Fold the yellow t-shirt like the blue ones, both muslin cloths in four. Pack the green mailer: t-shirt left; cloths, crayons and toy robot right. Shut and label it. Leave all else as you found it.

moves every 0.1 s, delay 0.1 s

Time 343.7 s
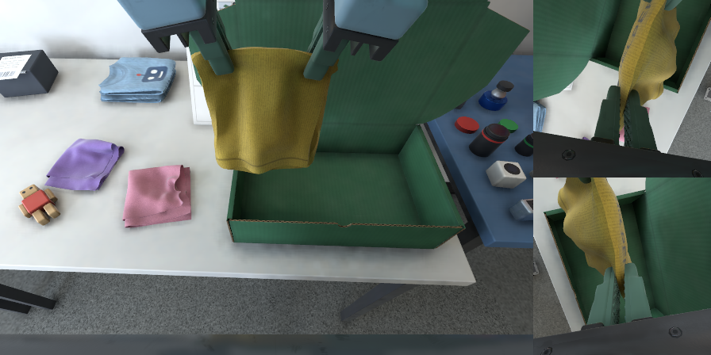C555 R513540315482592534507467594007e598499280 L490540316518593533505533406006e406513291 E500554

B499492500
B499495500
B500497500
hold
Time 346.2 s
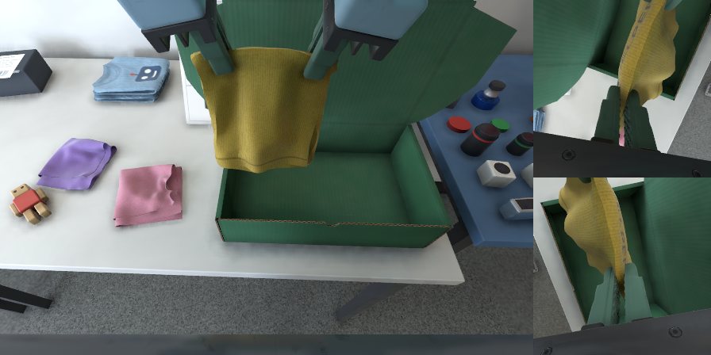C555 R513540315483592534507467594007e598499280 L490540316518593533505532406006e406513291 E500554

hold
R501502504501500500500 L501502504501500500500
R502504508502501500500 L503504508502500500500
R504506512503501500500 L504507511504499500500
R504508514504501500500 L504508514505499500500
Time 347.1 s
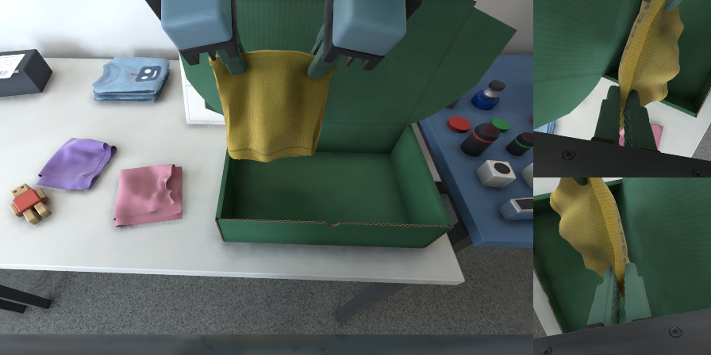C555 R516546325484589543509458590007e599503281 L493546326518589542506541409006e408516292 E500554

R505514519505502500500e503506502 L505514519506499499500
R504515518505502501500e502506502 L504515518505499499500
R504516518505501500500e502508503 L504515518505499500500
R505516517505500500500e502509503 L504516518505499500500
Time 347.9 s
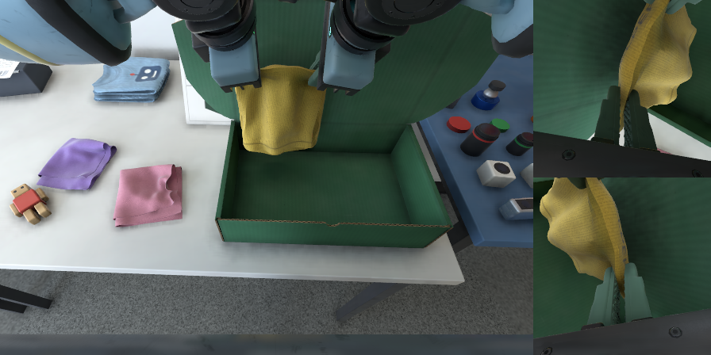C555 R520560341485582556512446583007e601510284 L497560341517582555509554416006e412524296 E500554

R500517510503500500500 L500517510503500500500e500508501
R500515509 L500515508e501505501
R500512506502500500500 L499512506502499500500
R500509504 L500509504
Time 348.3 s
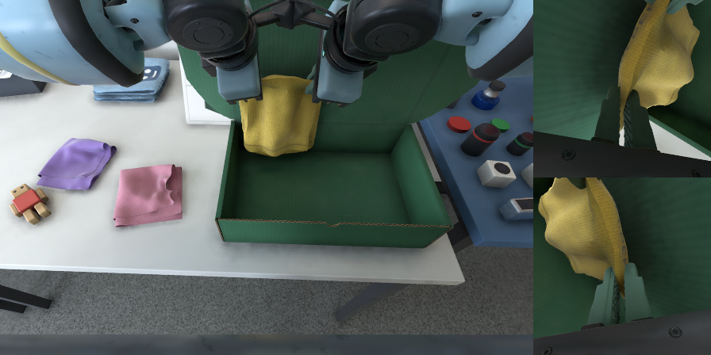C555 R520567345486580558512443581007e600514286 L497567345517580557509557418006e412528296 E500554

R500504502 L500504502
hold
L500500500
hold
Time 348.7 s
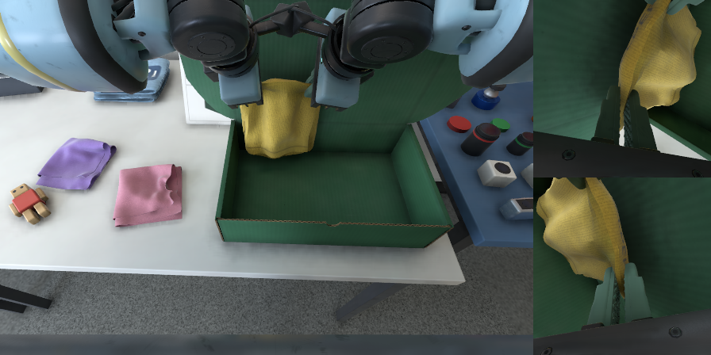C555 R520568346486580559512443581007e600516287 L497568346516580558510558419006e412529297 E500554

hold
R500500500
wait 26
R500503501 L500503501
R500507501501501500500 L500507502
R500510501 L500510502
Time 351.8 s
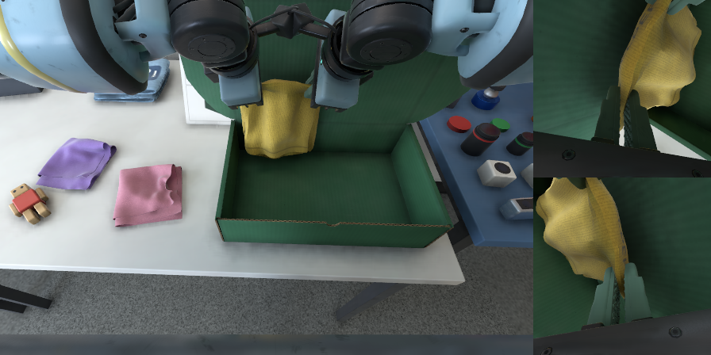C555 R520569346486580559513442581007e600516287 L497569346516580558510558419006e412529297 E500554

R500511500 L500512501
R500513498500500501500e500503501 L500514497
R500515494499500501500 L500514494500501499500
R500515490498500500500 L500514490499501500500
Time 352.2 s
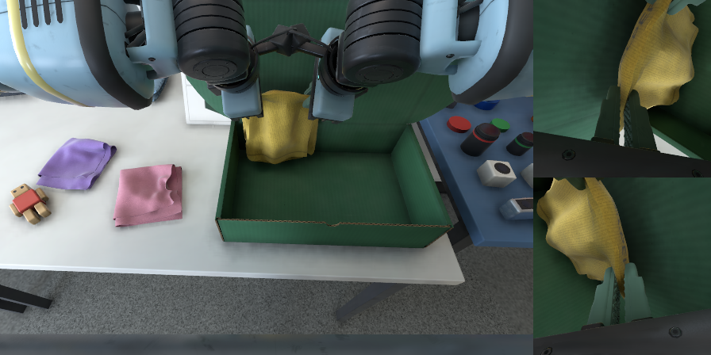C555 R520575346486579559513442581007e600518288 L497575346517580558510558419006e412533297 E500554

R500515487 L500515487498500500500
R500513486498499500500 L500513486498500500500
R500513486498499500500 L500512486498500500500
R500512486498500500500 L500512486498501500500
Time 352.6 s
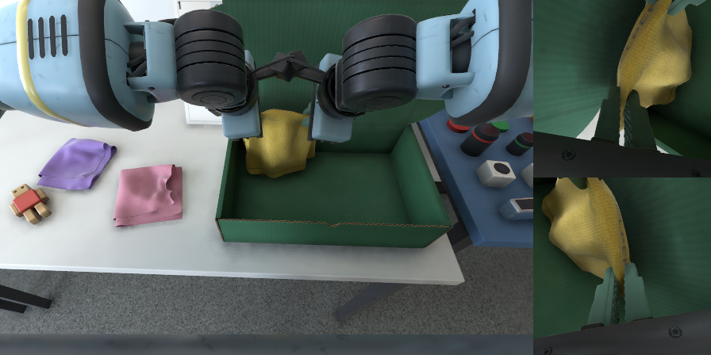C555 R519582339485581557513445582007e601521288 L497582340517581556509555417006e410536297 E500554

R500512485497500500500 L500512486497501500500
R500512486497499500500 L500512486497500500500
R500513486497499500500 L500513486497500500500
R500512486496499500500 L500513485497501500500e497503499
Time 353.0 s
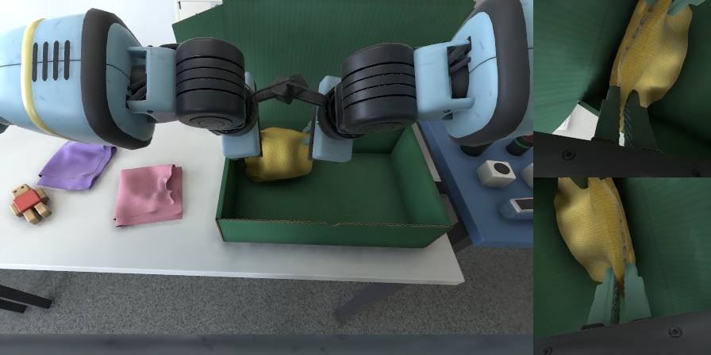C555 R519587334485583553512448585007e602523288 L497586334518583552509552415006e410539297 E500554

R499512485496499500500 L499513486496501500500
R499513485496500500500 L500512486496501500500
R500513486496500500500 L500513486496501500500
R500512486496499500500e500501500 L500513486496501500500
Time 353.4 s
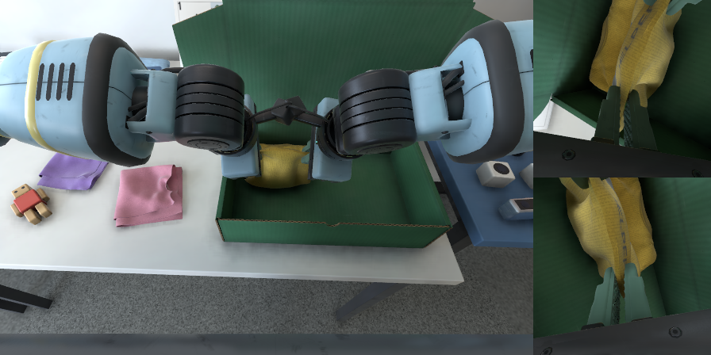C555 R519593328484586548512453588007e602526288 L496592328518586547507547412006e409541296 E500554

R500513485495499500500 L500513485495501500500
R500512485494499500500 L500512485494501500500
R500511486494499500500 L500511486494501500500
R500511488495499500500 L500511487495501500500
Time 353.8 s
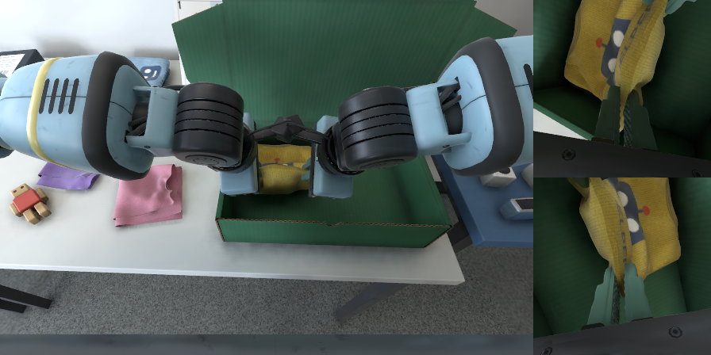C555 R519598321484590540510461592007e602527288 L496598321519590539506539408006e408544296 E500554

R499510489496499500500 L500510489496501500500
R500507491497499500500 L500507492497501500500
R500505494497499500500 L500505494497500500500
R500503497 L500503496
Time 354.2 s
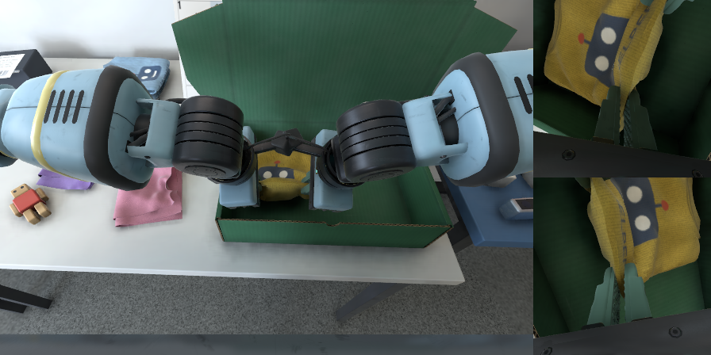C555 R519601317483592536509465593007e602529289 L496601318519592535505535406006e408546296 E500554

hold
hold
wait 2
R500501499 L500501499499501501500
R500502496499500500500 L500502497
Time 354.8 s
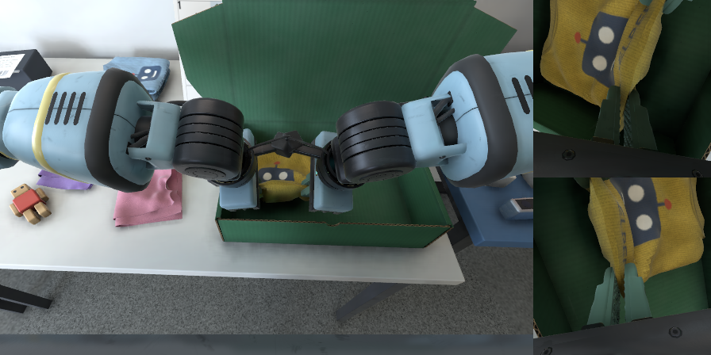C555 R519602316483592535509466594007e602530289 L496602317519592534504533406006e408547296 E500554

R501502495498500500500 L500502496498500500500
R501502495497500501500 L500503495497500500500
R500503494497499501500 L500503495497501500500
R500503494498499500500 L500503494498501500500e499498500
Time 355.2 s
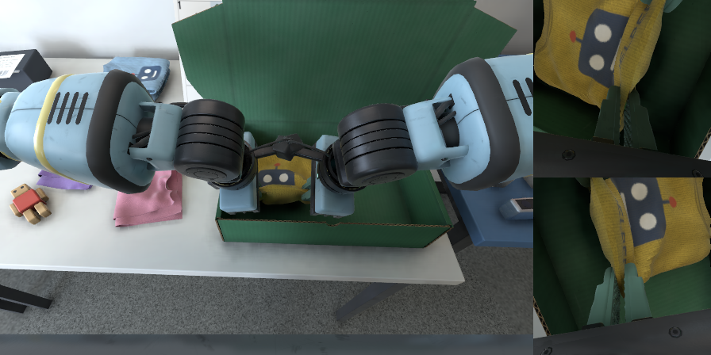C555 R519603314482593532509469595007e603530289 L496603315519593531504531405006e408547296 E500554

R500503495498500500500 L499503494498500500500
R500503495497500500500 L499503495497500500500
R500503495497499500500 L500504495497501500500
R500503495498499500500 L500504495497501500500
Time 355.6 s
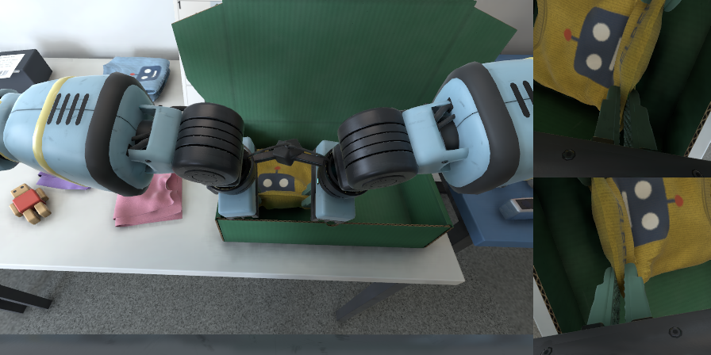C555 R519604312482594528508473596007e603531288 L496604313519594527503527404006e408547296 E500554

R500504494497499500500 L500504494497501501500
R500504495497500500500 L500503495497500501500
R500504495497500500500 L500504495497500500500
R500504495497499500500 L500504495497501500500
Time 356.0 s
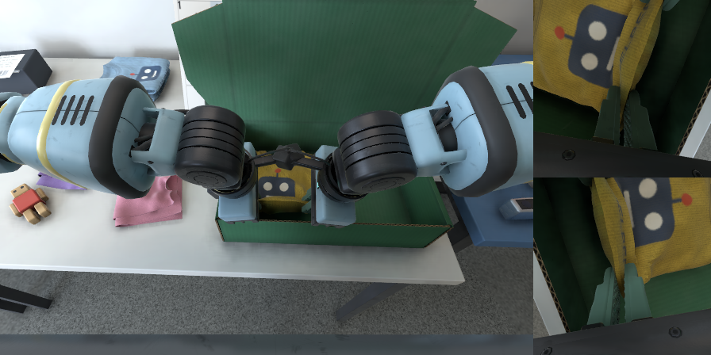C555 R519606310482595525507476597007e603532288 L496606310518595524502524403006e408548296 E500554

R500504495497499500500 L500504495497501500500
R500504495497500500500 L500504495497501500500
R500504495497500500500 L500505495497500500500
R500504496497499500500 L500505496497500500500
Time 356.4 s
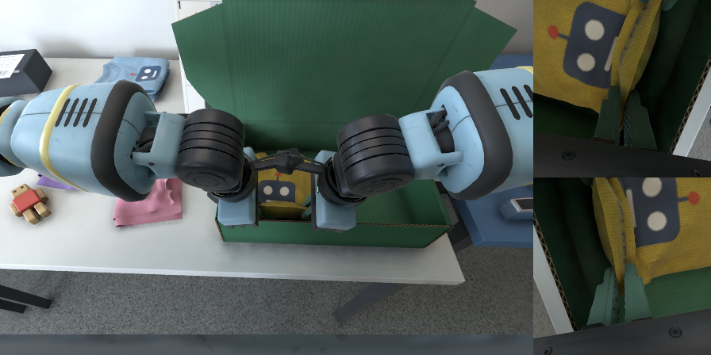C555 R519608307482596520506481598007e603533289 L496608308519596519501519402006e408549295 E500554

R500505497497499500500 L500505497497501500500
R500506497497499500500 L499505497497501500500
R500506497497499500500 L499505497
R500505497e498500501 L500505497498500500500
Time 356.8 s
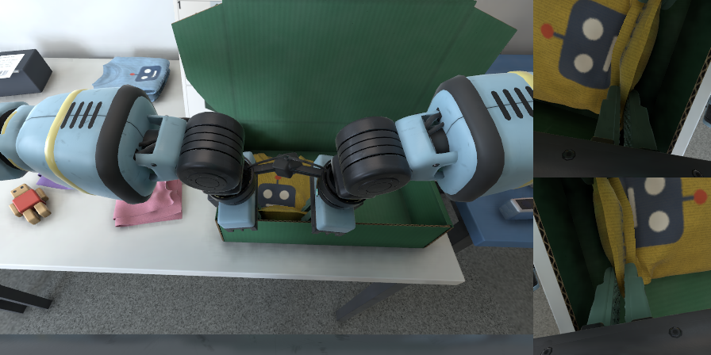C555 R519610306481597516505484599007e603534289 L496610307519597515500516401006e408550295 E500554

R500504498498500500500 L500504498498500500500
L500502499
hold
hold
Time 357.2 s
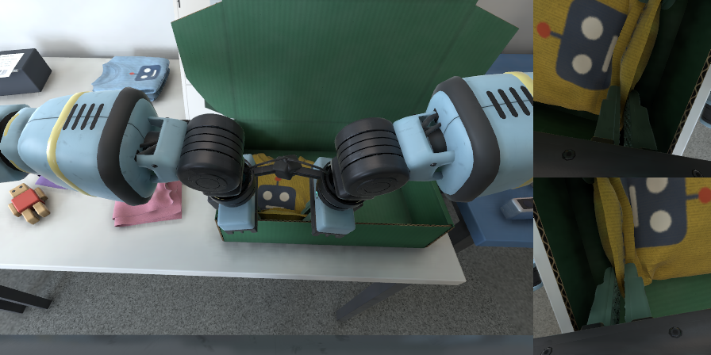C555 R519611305481597514505487599007e603534289 L496610306519597514500514401006e408551295 E500554

hold
L500501500499501500500
R500501501499500500500 L500501501498501500500
R500502503498500500500 L500501503497500500500
R500502504497499500500 L501502504497500500500
R500502504497499500500 L501503504497501500500
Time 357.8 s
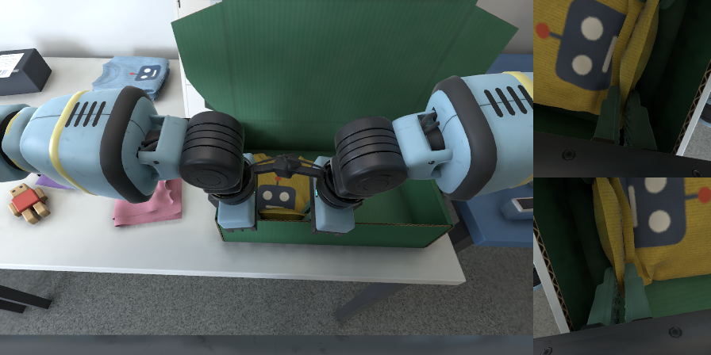C555 R519611306481597512505488599007e603534289 L496611307519598511500511401006e408552295 E500554

R500502504497499500500 L500503503496501500500
R500502504497499500500 L500502504496500499500
R500502504497500500500 L500502504497500499500
R500502503497500500500 L500502503498500500500
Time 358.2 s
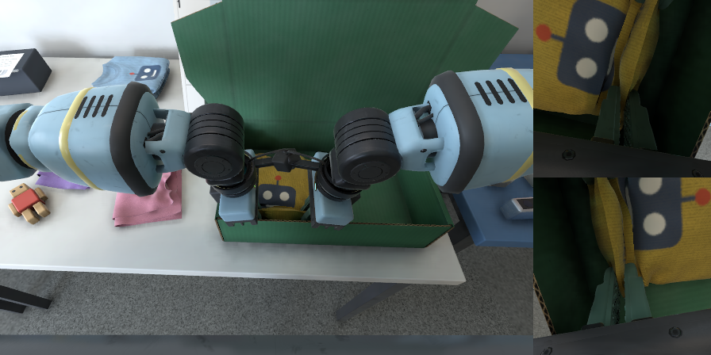C555 R519612308481598508503493600007e602535289 L496612308520598506499506400006e408552295 E500554

R501502502
R501501501 L500501501
hold
hold
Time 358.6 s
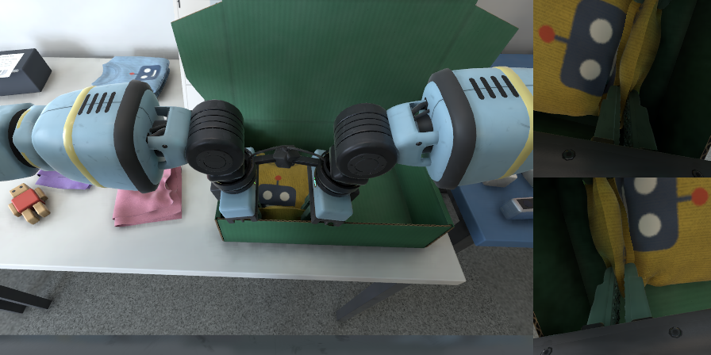C555 R519612309481598506503495600007e602536289 L496612309519598505499505400006e409553295 E500554

R500500501500500500508 L500500500500500500508
R500500501500500500520 L500500500500500500520
R500499500
R500499500500500500507 L500499501500500500508
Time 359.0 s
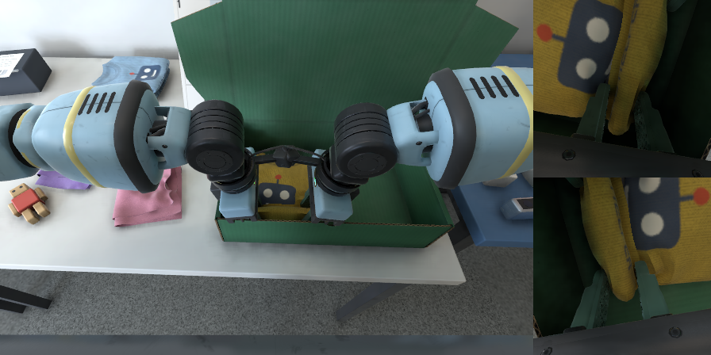C555 R519612309481598506503495600027e602535289 L496612309519598505499505400026e409553295 E500554

hold
R500499500 L500499500
hold
hold
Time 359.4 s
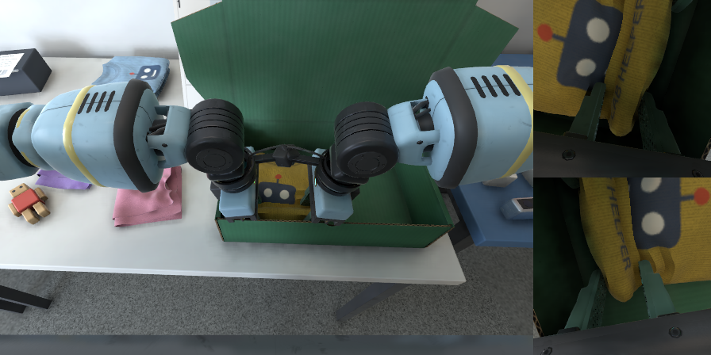C555 R519612309481598506503495600034e602535289 L496612309519598505499505400034e409552295 E500554

hold
R499498499 L500498499
R499496498500500499500 L500495498
R499493496 L500493497e499492500
R500492496 L500491496
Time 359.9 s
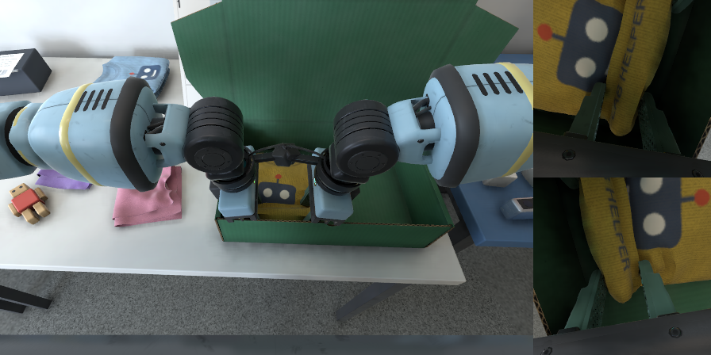C555 R519610308482598506503495600034e602534289 L496611308519598505499505400034e408551295 E500554

R500489497 L500488496501500501500
R500488497501500500497 L500487497501500501497
R500486498502500500497 L500486499501500500500
R500486500502500500495 L500486500502500500495
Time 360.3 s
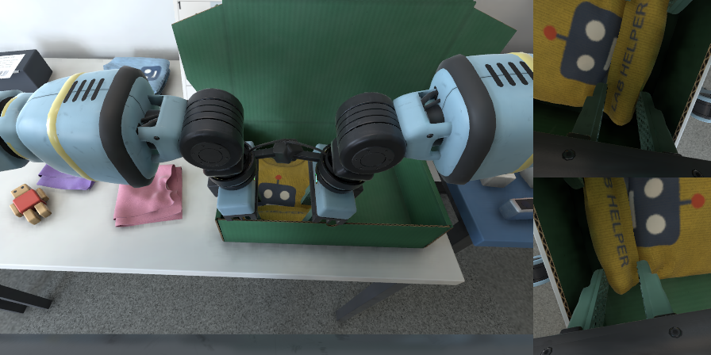C555 R519606307482598507503494600031e602533289 L496606307519598506499506400031e408549296 E500554

R501486503503500500500 L500487502503500500500
R502487504503501500496 L499487504503499500496
R502488505503501500500 L498488505503499500500
R501490506503500500500 L498490506503499500500
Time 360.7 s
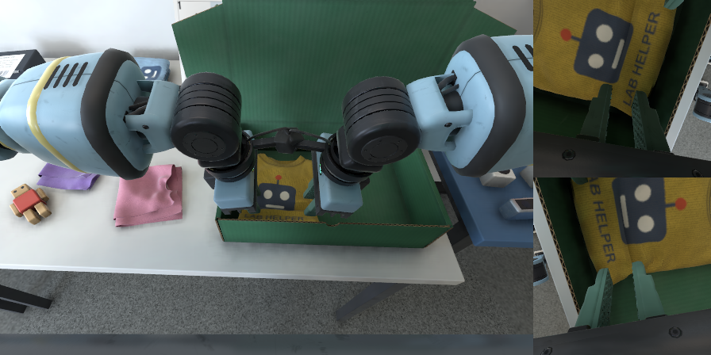C555 R519600308482598512504489599022e604529288 L495600309519598511500511401022e408545296 E500554

R501493506502500500500 L498493506502500500500
R501495505 L499495505502500500500
R501497503501500500500
R500499501501500500497e499495499 L500499500500500500497
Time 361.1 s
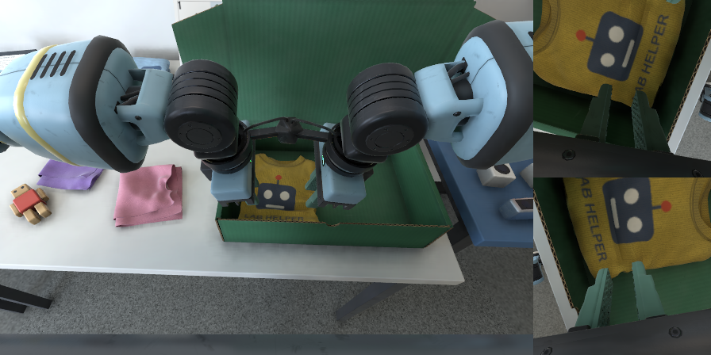C555 R520597310482597514504487599022e604528287 L495597311519597514500514401022e407544296 E500554

hold
hold
hold
hold
R502494500500501500500 L499494500500497500500
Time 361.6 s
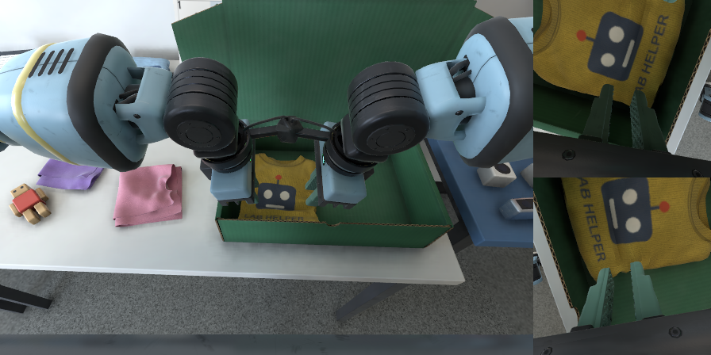C555 R520597310482597514504486599019e604526287 L495597311519597513500514401019e407544296 E500554

R503488500 L498487500499494499500
R505482499500501499500 L496480500499492499500
R507479499499502499500 L494477501498491500503e497485499
R509478500499503499500 L493480501498489499500
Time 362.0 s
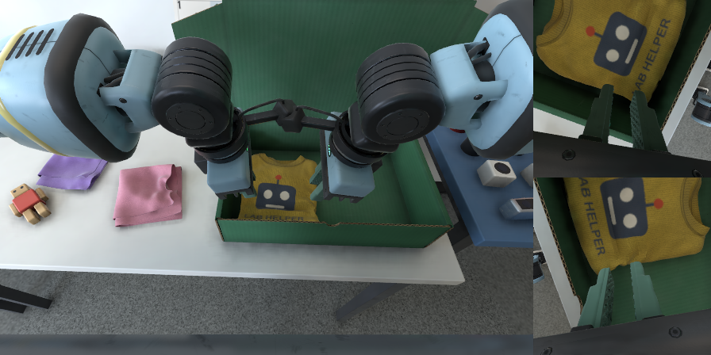C555 R521591310483597514506486599019e605524286 L494591310518597514509512401020e406541295 E500554

R511481500 L491486500497487499500
R514485500500502499500 L487493500497486499500
R517488500500503499500 L484497502496485499500
R519491499500503499500 L481500502496486499500
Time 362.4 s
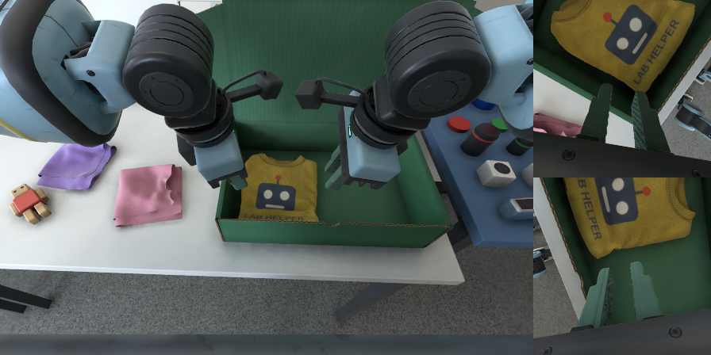C555 R527583310484598515509487599019e609520282 L489585311517598513529508405022e403538294 E500554

R521492499500503499500 L479500503496486500504
R523492499500503498500e515495486 L476500503496486500500
R524493498501503498500 L475500503497485499500
R525494498501503498500 L473501504497485499500
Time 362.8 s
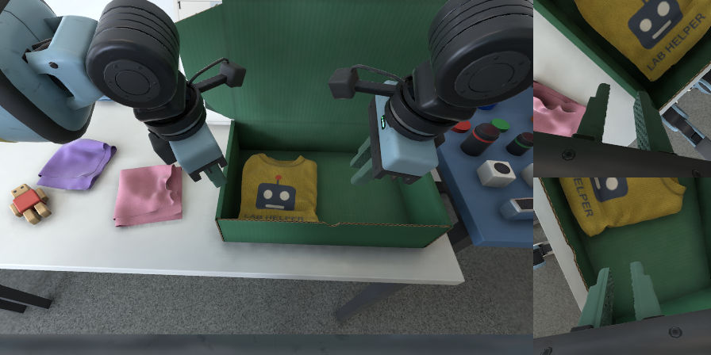C555 R536580309487598516514486598019e616519277 L479585312515598511549502413026e396538291 E500554

R525495499500503499500 L472501505496486499500
R525495499500503499500 L472500505496486499500e481497486
R525495499500503498500 L472500505496486500503
R523495499500503498500 L473500504496486500500
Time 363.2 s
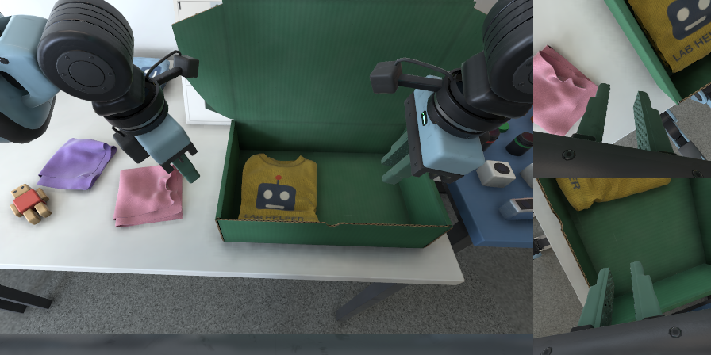C555 R548578308489598517518485597019e624520269 L467586315515598509567497426026e387539285 E500554

R522495499 L474501504496486499500
R520495499500502499500 L475500505497486499500
R518496499501503498500 L476500504497486500500
R517496499501503498500 L477502504496485500500
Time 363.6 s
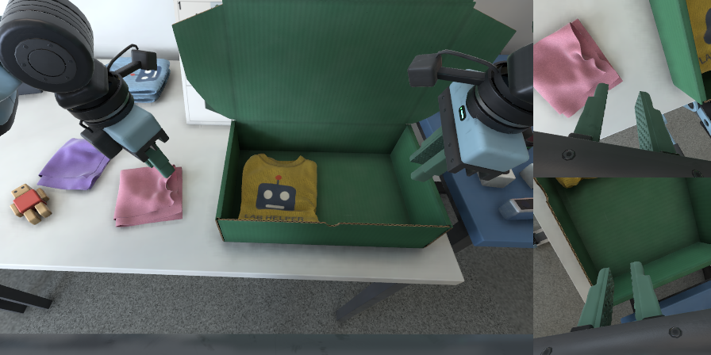C555 R558575308492598518522484596019e630522261 L455586317514599507583492444029e378539278 E500554

R516496499500503499500e507498488 L477504504496485500503
R515496499500503499500 L477506504497486500500
R514496499501503498500 L476507504497486500500
R514497498501503498500 L476508505497486500500
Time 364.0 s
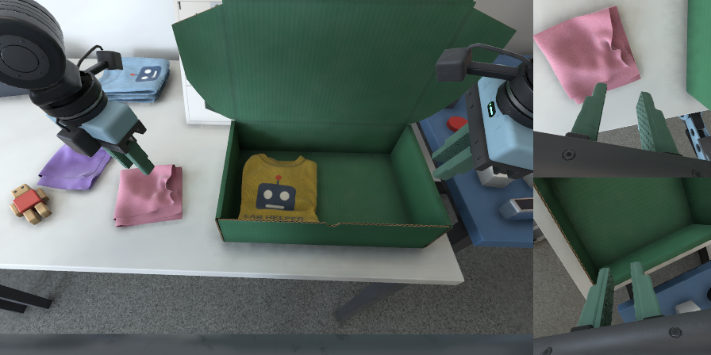C555 R564574307494598519525483595019e633521257 L446588318513599505592490462032e375540274 E500554

R513497498501503499500 L477510505497485500500
R513497499500503499500 L478512504497485500500e492501490
R514497499500503498500 L479513504496486500500
R514496499501503498500 L480514505496486500500
